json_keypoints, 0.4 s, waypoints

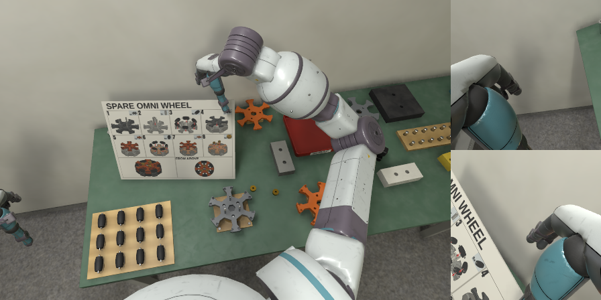R 704 -342 1055, 0 0 -100, 100 0 0, 119, tips 21 -14 152, 30 130 154, 6 130 155. L 690 301 963, 0 0 -100, -100 0 0, 85, tips 22 14 152, 22 -129 153, 8 -54 96. Base. Camera 185 -72 1687, 44 -26 -86, -55 -84 -3
{"right": {"points": [704.1, -342.1, 1175.2, 634.6, -342.1, 1055.1, 773.6, -342.1, 1055.2], "thumb": [21.4, -13.7, 151.9], "index": [30.0, 129.5, 153.6], "middle": [5.7, 130.2, 154.5]}, "left": {"points": [690.0, 301.3, 1083.1, 637.5, 301.2, 963.1, 742.6, 301.2, 963.1], "thumb": [21.6, 13.8, 151.9], "index": [21.7, -129.2, 152.9], "middle": [8.2, -54.1, 95.5]}, "base": [0.0, 0.0, 0.000]}

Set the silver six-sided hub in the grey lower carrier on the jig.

{"right": {"points": [704.0, -342.0, 1175.3, 634.6, -342.0, 1055.3, 773.6, -342.1, 1055.4]}, "left": {"points": [707.7, 279.6, 1080.0, 665.5, 283.8, 959.4, 752.7, 274.7, 960.5], "thumb": [21.7, 1.7, 153.0], "index": [21.8, -115.3, 154.3], "middle": [8.2, -54.2, 93.3]}}
